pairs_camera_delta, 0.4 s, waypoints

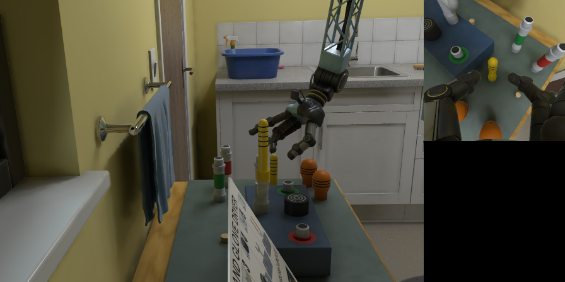R 212 25 1333, -56 80 -21, -60 -22 77, 50, tips 0 -38 175, 30 124 157, 0 36 178, -30 117 163. Camera 577, -3 -96 -29

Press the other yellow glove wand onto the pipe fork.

position x=-14 y=+29 z=-7 rotation rx=+0.2 ry=+0.0 rz=+0.3 grip=-13 thumb thumb_x=+0 thumb_y=+6 thumb_z=+0 index index_x=+0 index_y=-1 index_z=+1 middle middle_x=+0 middle_y=-8 middle_z=+0 ring ring_x=+0 ring_y=+8 ring_z=-7
